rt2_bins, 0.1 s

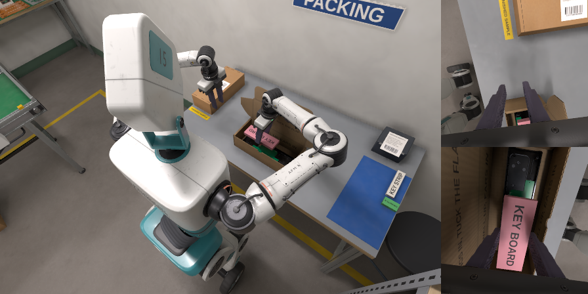R 479 -49 101, 0 13 -99, -100 4 0, 57. L 465 191 200, 9 0 -100, 100 -4 9, 34. Base. Camera -110 -385 976, 40 43 -81, 62 -78 -10

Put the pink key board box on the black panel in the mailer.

0 128 128 115 128 128 128 146 128 128 128 128 128 128 187 128 128 128
